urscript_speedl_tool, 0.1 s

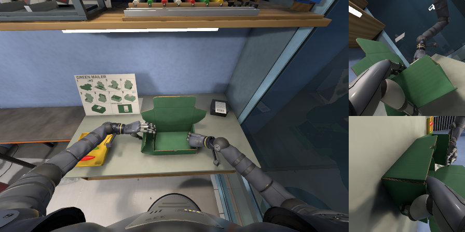R 121 671 366, 1 73 68, -100 6 -5, 3, tips 16 35 124, 22 54 125, 5 54 125, -12 52 122, -28 62 109. L -159 609 358, 70 72 3, -72 70 -3, 96, tips 15 13 123, 21 -106 124, 4 -107 125, -12 -107 122, -28 -104 102. Base. Head 0 50. Camera 704, 0 77 64, 100 0 0

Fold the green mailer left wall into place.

speedl(in_tool([0.000, 0.000, 0.000, 0.00, 0.00, 0.00]), a=5) # right
rq_move(255) # right
set_thumb([0.000, 0.000, 0.000]) # right
set_index([0.000, 0.000, 0.000]) # right
set_middle([0.000, 0.000, 0.000]) # right
set_ring([0.000, 0.000, 0.000]) # right
set_little([0.000, 0.000, 0.000]) # right
speedl(in_tool([-0.004, -0.079, -0.017, 0.36, -0.02, 0.02]), a=5) # left
rq_move(0) # left
set_thumb([0.000, 0.000, 0.000]) # left
set_index([0.000, 0.000, 0.000]) # left
set_middle([0.000, 0.000, 0.000]) # left
set_ring([0.000, 0.000, 0.000]) # left
set_little([0.000, 0.000, 0.000]) # left
set_base([0.000, 0.000, 0.00])
set_head([0.00, 0.00])
